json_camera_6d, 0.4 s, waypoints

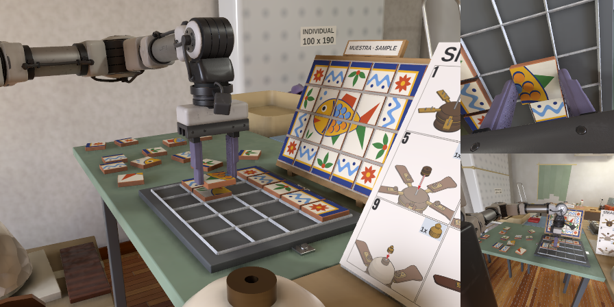R -25 35 741, 4 97 26, -90 15 -42, 51. Base. Camera 285, -4 -96 -26
{"arm": {"position": [-0.025, 0.035, 0.741], "rotation": [0.440, 0.218, -0.871, -0.897, 0.146, -0.416], "gripper": 0.051}, "base": [0.000, 0.000, 0.000]}

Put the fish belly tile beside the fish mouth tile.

{"arm": {"position": [-0.008, 0.045, 0.706], "rotation": [0.458, 0.213, -0.863, -0.888, 0.155, -0.433], "gripper": 0.045}, "base": [0.000, 0.000, 0.000]}
